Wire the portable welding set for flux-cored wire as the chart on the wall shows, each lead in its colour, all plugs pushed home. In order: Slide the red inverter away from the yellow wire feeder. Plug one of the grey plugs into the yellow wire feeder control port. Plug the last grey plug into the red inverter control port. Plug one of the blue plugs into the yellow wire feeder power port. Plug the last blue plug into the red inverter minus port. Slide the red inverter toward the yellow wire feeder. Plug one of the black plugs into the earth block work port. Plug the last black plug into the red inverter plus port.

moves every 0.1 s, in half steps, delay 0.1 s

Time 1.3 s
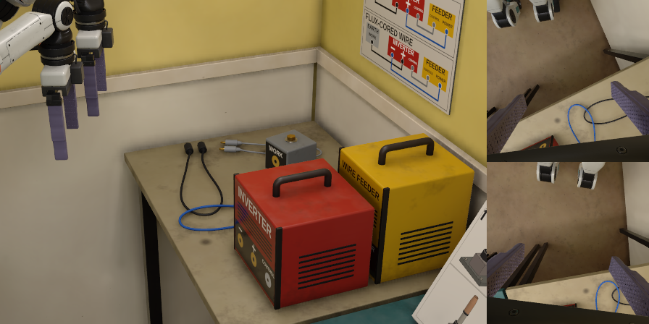C529 R411684617500600500498500600128e377631552 L419684668500600500498500600128e359637709

hold
B503500499
B512500495
B524500490
B536500485
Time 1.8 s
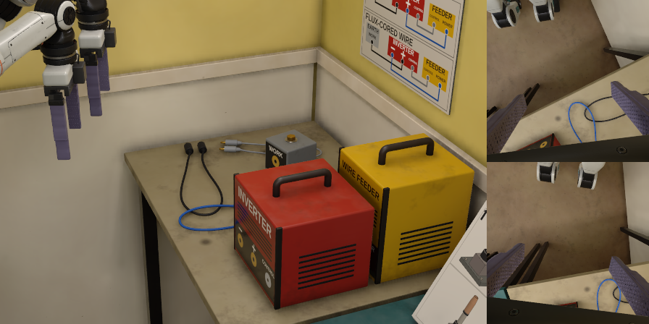C529 R416684616501600500499500600128e381631551 L424684666500600500499500600128e366637708

B546499481
B553499478
B559499476
B562498475
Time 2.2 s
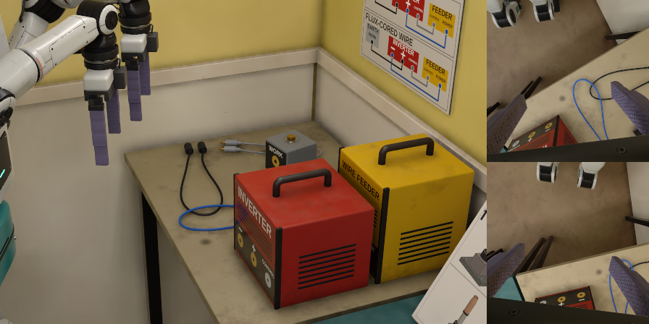C529 R440684609500600500506500600128e401631547 L451684659500600500506500600128e396637705

B563498474
L501500497 B561498474
B558499476
B552499479
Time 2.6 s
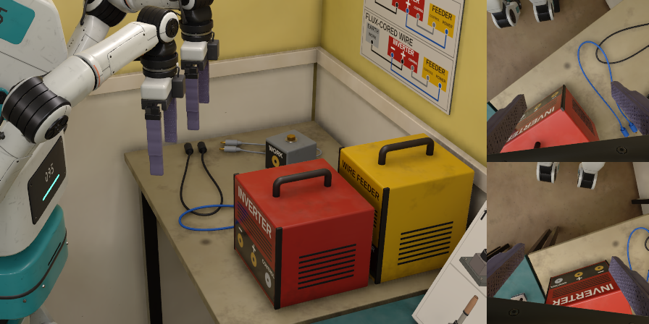C529 R468684599500600500514500599128e423631540 L483684647500600500514500599128e431637697

B544499482
L496498502 B534499485
B523500490
B511500495
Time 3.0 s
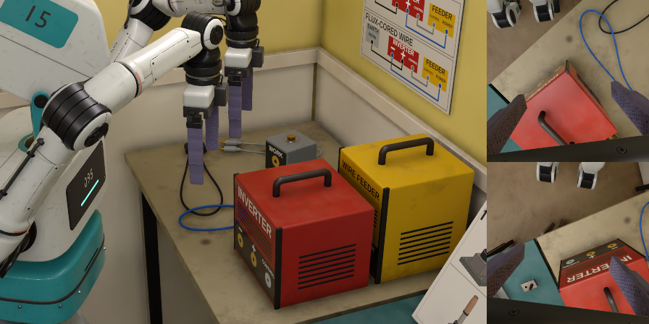C529 R483684592500600500518500598128e434632536 L500684640500600500518500598128e448637693

hold
hold
hold
hold
